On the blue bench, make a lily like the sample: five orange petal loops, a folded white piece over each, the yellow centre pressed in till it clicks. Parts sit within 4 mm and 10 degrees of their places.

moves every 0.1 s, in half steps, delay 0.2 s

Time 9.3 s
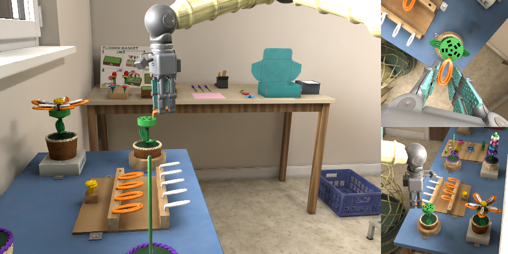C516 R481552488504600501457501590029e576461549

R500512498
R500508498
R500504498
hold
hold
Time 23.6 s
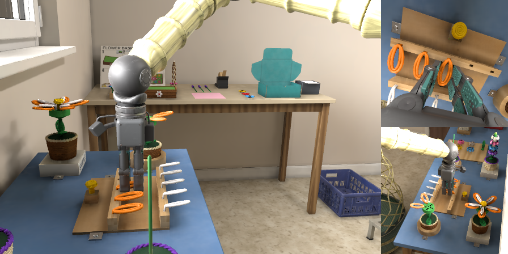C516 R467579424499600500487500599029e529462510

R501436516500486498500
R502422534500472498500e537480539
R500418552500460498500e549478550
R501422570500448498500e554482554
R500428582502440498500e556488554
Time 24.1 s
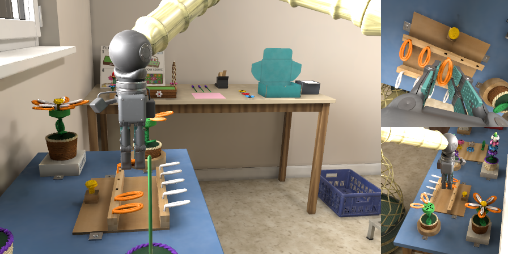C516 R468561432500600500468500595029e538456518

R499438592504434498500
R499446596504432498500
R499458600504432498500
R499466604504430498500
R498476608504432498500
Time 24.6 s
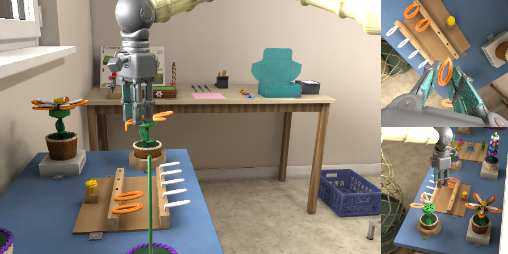C516 R468546453501600501423500564029e553455533

R498484608504434500500
R500494606504440500500
R499504602504446500500
R498518584504456500500
R500528562504468500500e525528522
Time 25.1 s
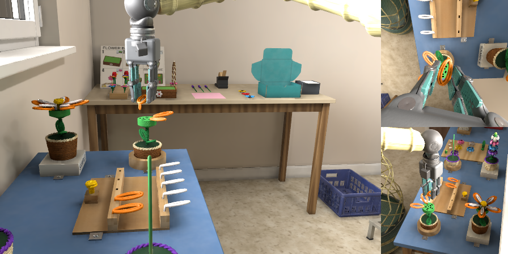C516 R468541483500600504400500510029e568460544

R499530538502480500500
R499528520502490500500
R500520506502496500500
R500510498
hold
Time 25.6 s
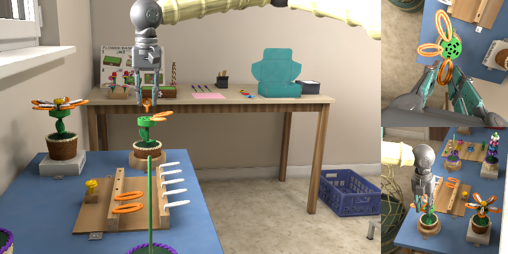C516 R467548496499600506401500488029e571465548

hold
hold
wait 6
R500500496498500500500
R500502496496500500500
R500504496496500498500
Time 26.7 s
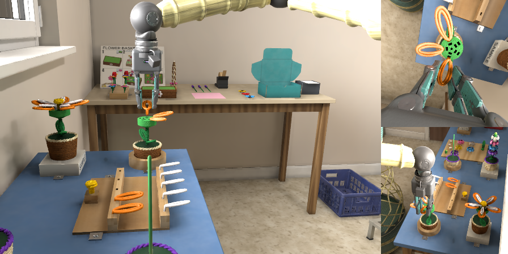C516 R467549495499600505401500487029e571465547

R500506498
R498508498
R500510500
R500510500
R500510498
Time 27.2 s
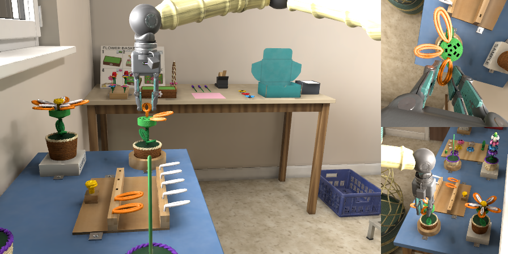C516 R467551495500600503401501487029e571466547

R500512498
R500498498
hold
hold
hold
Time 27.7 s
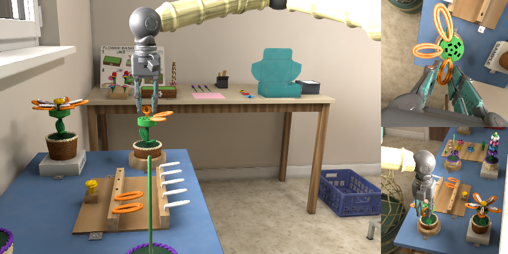C516 R467551495500600503401501487029e570466547

hold
hold
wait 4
R500500498500502500500
R500502498
R500506498
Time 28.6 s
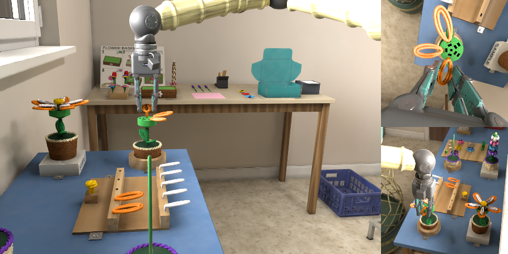C516 R467551495500600503401501488029e571466547

R500510498
R500512498
R500508498
hold
hold
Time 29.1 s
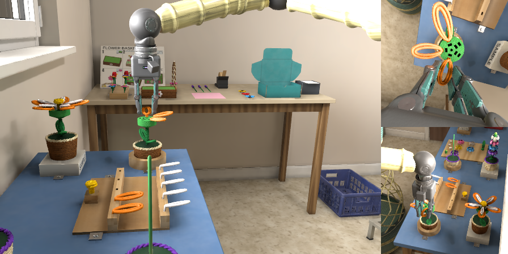C516 R467554495500600503401501488029e570466547

hold
R500500498500500500510
R500500498500500500509
hold
hold
R500496498
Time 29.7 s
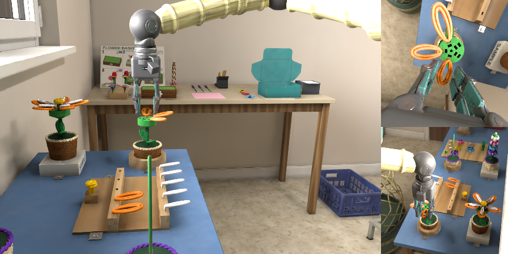C516 R467554495500600503401501488038e570466547

R500492498
R500484496500502500500
R501476488500504500500
R502468470500510500500
R502466446500520500500
R504470422500532500500
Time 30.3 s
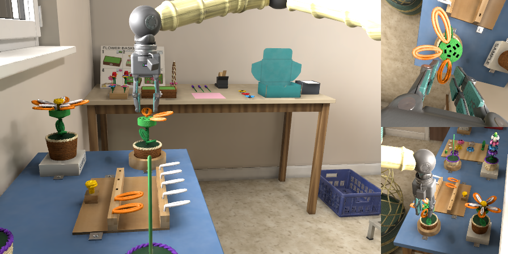C516 R467549492500600503400501492038e570464547

R503478400498542500500
R504490388498552500500
R504500384498558500500e445480456
R502508384498562500500
R504514386498564500500
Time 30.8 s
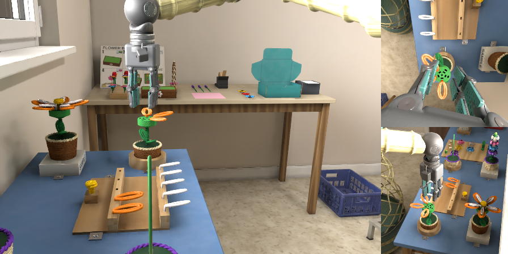C516 R468545469501600503404500528038e559457537

R504520390498566500500
R504526390496566502500
R504534392498564502500
R504542394498562502500
R501550398498558502500e441506434
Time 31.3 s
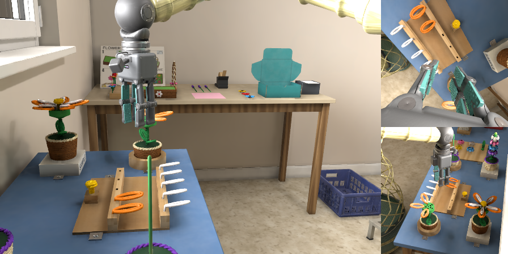C516 R469550439501600501436500577038e542452521

R503558408498552500500
R503564424498544500500
R502564442498532502500
R501556462498520502500
R499544482500510502500
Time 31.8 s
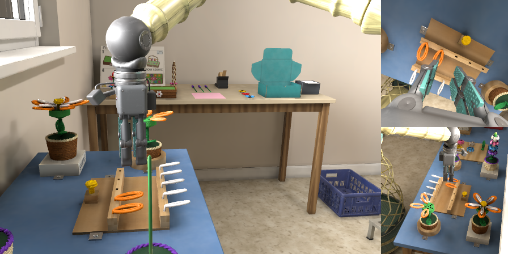C516 R469565415500600500479500598038e528455504

R500530494500504500500
R500516498
R500506498
hold
hold
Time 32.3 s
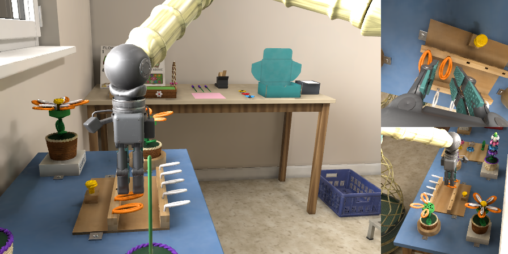C516 R469574411500600500486500599038e524458501

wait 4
R500500500
R500500502
hold
hold
hold
R500506500
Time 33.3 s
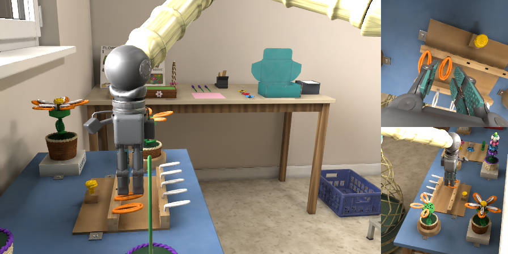C516 R469574411500600500486500599038e524459501

R500514502500502502500
R500520502
R500522500500500500500
R500518500
R500512500
R500506498
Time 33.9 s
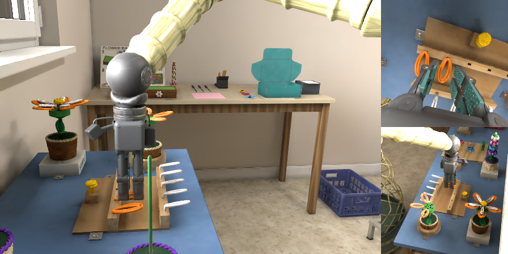C516 R469579412500600500487500599038e523461501

hold
hold
R500500500500500500476
hold
hold
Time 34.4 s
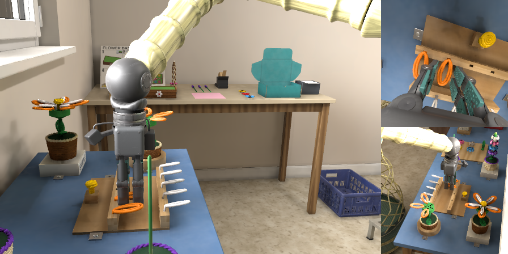C516 R469580412500600500487500599038e523461500

hold
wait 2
R500496500
R502492500
R502480500
R502468504500502500500
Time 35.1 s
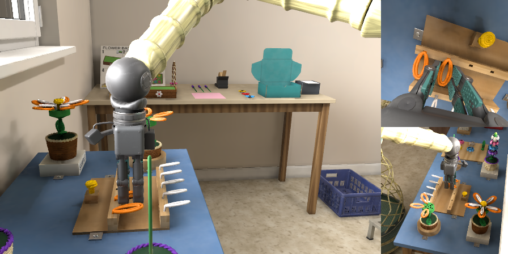C516 R469579412500600500487500599029e523461501

R501450514500512500500
R498440528500526500500
R495434544500546498500
R494430556500564496500e541464539
R494434562500576496500
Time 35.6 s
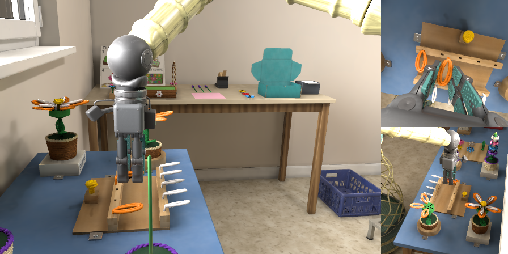C516 R469566418499600499507501600029e530453506

R493442566498582498500
R493448566498584498500
R493454568498584496500
R491460568498584496500
R491464572498586498500
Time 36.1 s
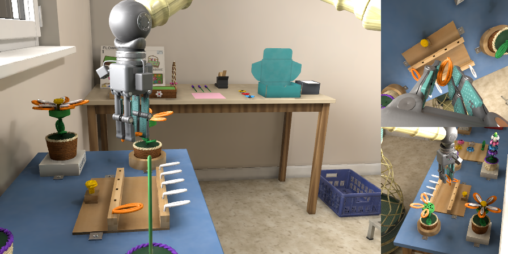C516 R467550437501600497579501562029e542444516

R491466574498586498500
R490470578498584498500
R490480582500582498500e540486529
R490492582500578498500
R491508574498566500500
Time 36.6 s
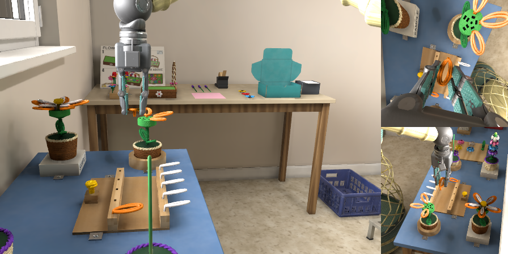C516 R465543456499600495600500494029e554438524

R492520562498552500500
R495528542500536500500
R496528522502520500500
R499520508502508500500
R500510500
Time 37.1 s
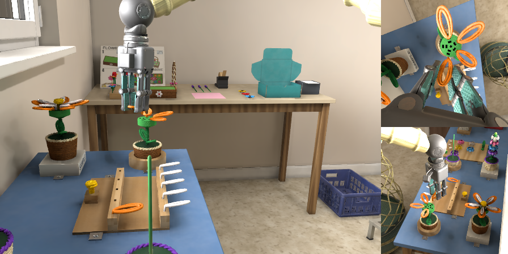C516 R463548470497600495588500453029e558439528

hold
hold
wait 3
R500500498502502500500
R500504500506504498500
R500506500506504496500
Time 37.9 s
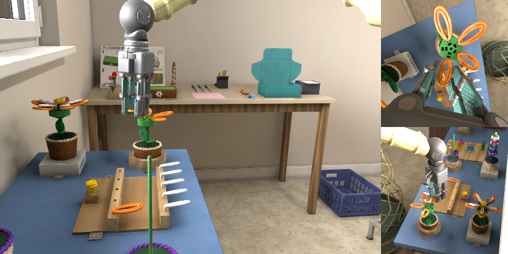C516 R463549471497600496588500452029e558439528

R500508498504502498500
R500508498
R500508500
R500510500
R500510498
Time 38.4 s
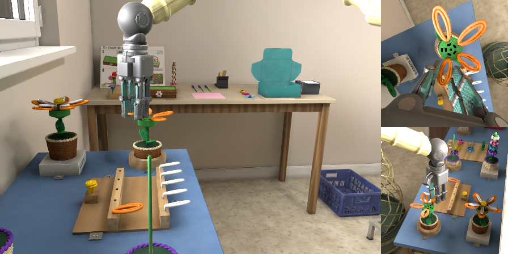C516 R463551471498600499587501450029e555438526

R500508498
R500506498
R500506500
hold
hold
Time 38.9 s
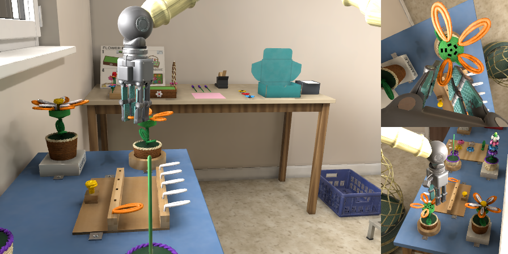C516 R463554471498600499587501450029e555439526

R500498498
hold
hold
R500500498500500500510
R500500498500500500509
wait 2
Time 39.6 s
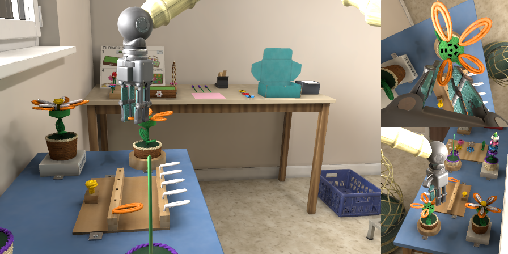C516 R463554471498600499587501450039e554439526

R500498500
R500494500
R500490498
R503478492500496500500
R503468482500488500500
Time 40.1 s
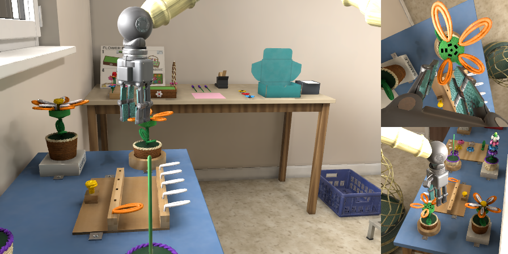C516 R463553471498600499587501450038e555439526

R505462460500472500500
R508466438500456500500
R510480418502442500500
R511494407502430500500
R511506407500422500500e462516473
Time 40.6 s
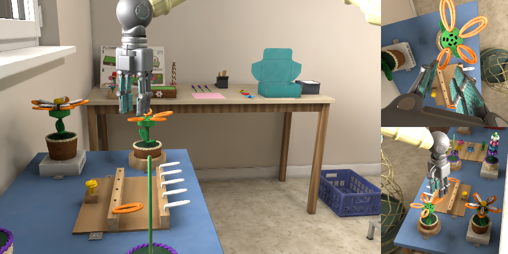C516 R464545458499600499598501480038e553436522

R511514409500418500500e460524475
R510520413500416500500
R510522415500416500500
R510526418500418500500
R512532419500418500500
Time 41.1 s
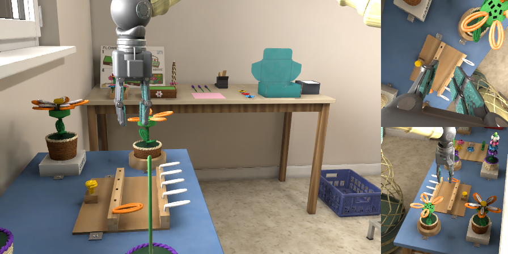C516 R466548436500600499588500547038e542441514

R510538418500416502500
R510540416500418502500
R510546416500422502500
R510550420500428502500
R509556430500442500500
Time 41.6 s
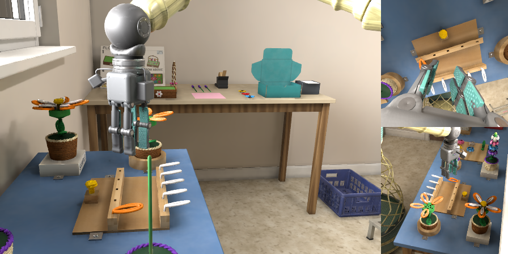C516 R469558414500600500530500595038e529449502

R506554442498456500500
R505548462498472502500
R503538480500486502500
R503522492
R500512496e496514502
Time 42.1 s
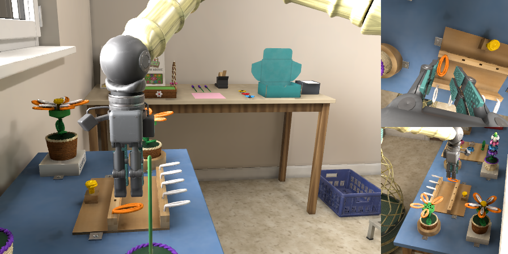C516 R471573399500600500487500599038e520457492

R500504500
hold
hold
hold
hold
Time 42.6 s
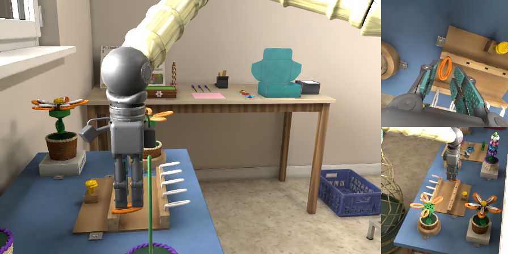C516 R471574399500600500487500599038e519459492

hold
R500506500
R500514500498498500500
R500520498
R500522500
R502520500
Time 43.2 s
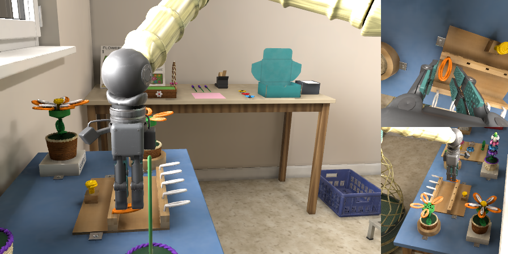C516 R471577399500600499486501599038e519460492

R502514498
hold
hold
R500498500500500500476
hold
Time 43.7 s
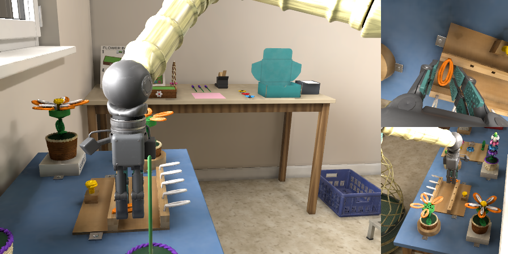C516 R471580398500600499486501599038e518462492

hold
hold
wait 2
R500498500
R500492500
R500482500
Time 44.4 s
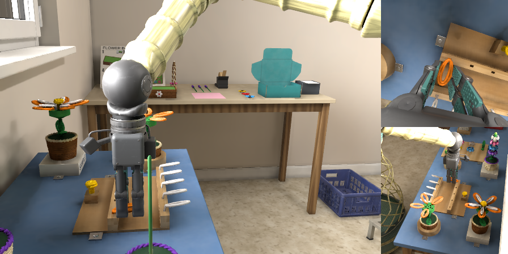C516 R471580399500600499486501599029e518462492

R500472504
R499458514502492500500
R496446528502480500500
R493436546500462500500
R490434561500448498500
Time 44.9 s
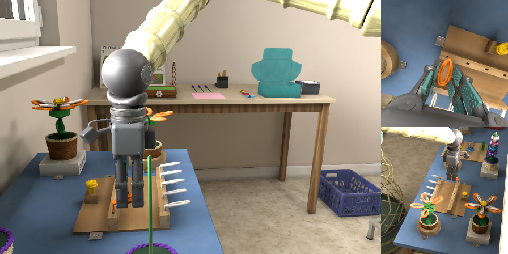C516 R471572401500600500482500598029e522457495

R487436571500436498500
R487442575502428498500
R487450575502424500500
R485454575502420500500
R487460575502420500500
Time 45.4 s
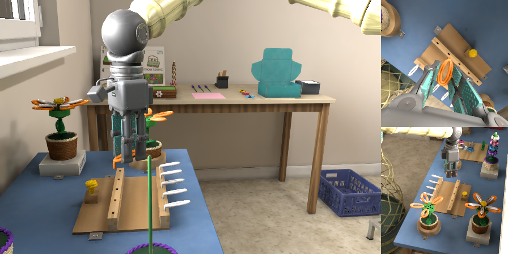C516 R468556418501600500432501574029e533454511

R487464573502420500500
R487468571504420500500
R487472573504420500500e533514540
R487474573502420500500
R486474577502420502500
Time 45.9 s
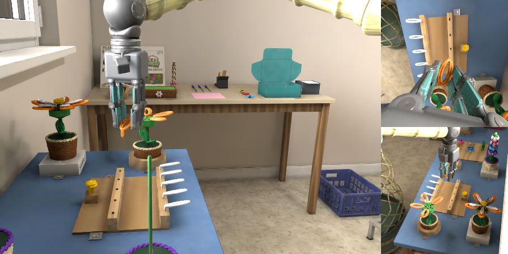C516 R464545439500600502400500508029e543456524

R486478579504420502500
R486482579504420502500
R484486581502422502500
R484492585502424502500
R484504587502426502500
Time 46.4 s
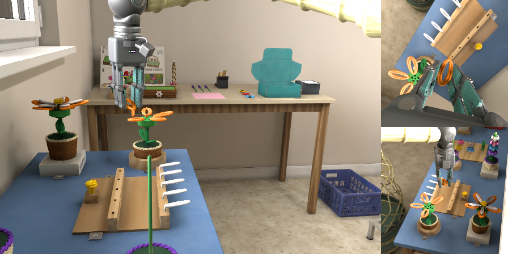C516 R460540460498600503422500438029e554460535

R484514585502432502500
R487526571502444502500
R490536551502458502500
R494538532502472502500
R497532514502484502500e502520506
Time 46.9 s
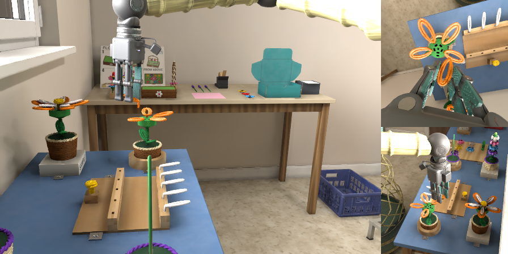C516 R456543482495600501471499404029e561467542

R500518504e500516504
R502510500500498500500
hold
hold
hold
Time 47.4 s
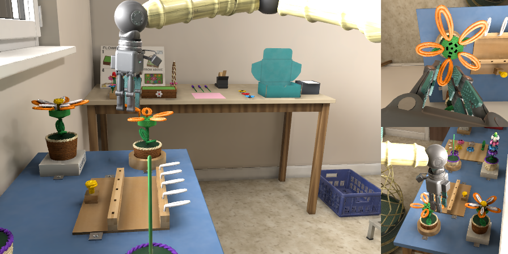C516 R456549485495600501482500402029e562470543

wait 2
R500500498502500496500
R500500496503498490500
R500500494503498488500
R500502494
R502504498
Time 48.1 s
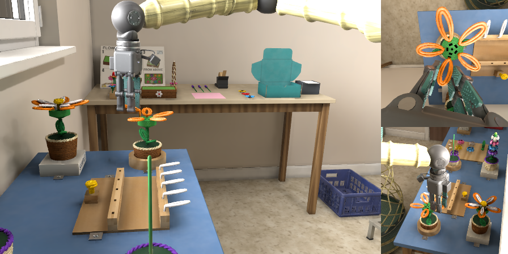C516 R456550484501600502483502402029e559469541

R502504500
R500506500
R500510498
R500510498
R500510498
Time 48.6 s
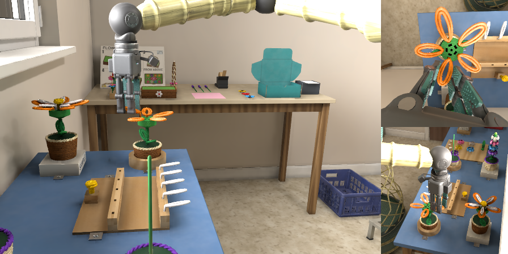C516 R456551484501600502483502402029e558470541

R500512498
R500510498
hold
R502500498
hold
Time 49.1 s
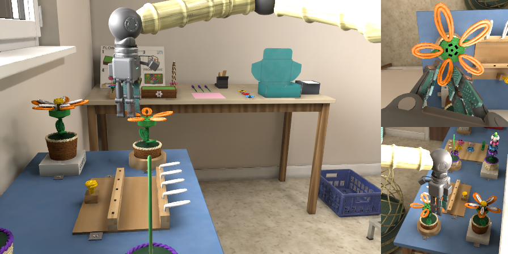C516 R456554484501600502483502402029e558471541

hold
hold
R500500500500500500510
R500500498500500500509
hold
hold
